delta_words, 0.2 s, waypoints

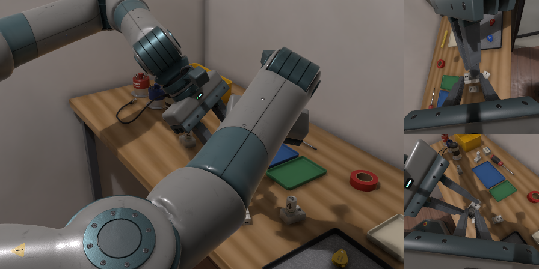R 86 432 690, -13 83 55, 98 18 -5, 19. L 74 450 718, 59 80 -7, -60 38 -70, 44. Camera 1392, 0 49 87, 100 -1 0

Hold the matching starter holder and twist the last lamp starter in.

R right 5 up 16 near 12 tipaway 1 ccw 3 tipleft 1 close 19 L left 1 down 5 away 4 ccw 1 tipleft 1 close 10
